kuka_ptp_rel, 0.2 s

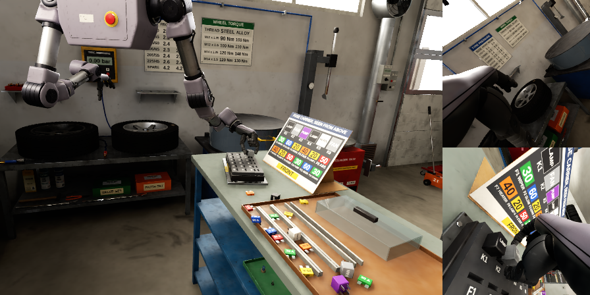R joints 15 11 47 -40 -89 80, 345 -513 83, -56 -18 -81, 10 -98 15, 22, tips 14 21 124, 23 72 126, 5 44 71, -11 40 63, -27 38 58. L joints -25 5 135 0 -45 -2, 408 288 310, 47 8 -88, -88 10 -46, 96, tips 15 12 123, 26 -105 124, 5 -106 125, -16 -106 122, -40 -102 103. Torso joints 714. Base. Camera -1002 -579 508, 94 15 -29, 17 -98 5

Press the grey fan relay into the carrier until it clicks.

R: PTP_REL {A1 -1.26, A2 0.32, A3 4.50, A4 0.36, A5 -2.51, A6 -2.10}
R: GRIP(21.0)
R: SET_middle({middle_x 0.0, middle_y -0.8, middle_z 1.1})
R: SET_little({little_x -0.2, little_y 0.2, little_z 1.0})
L: PTP_REL {A1 0.00, A2 0.07, A3 0.00, A4 -0.01, A5 0.00, A6 0.07}
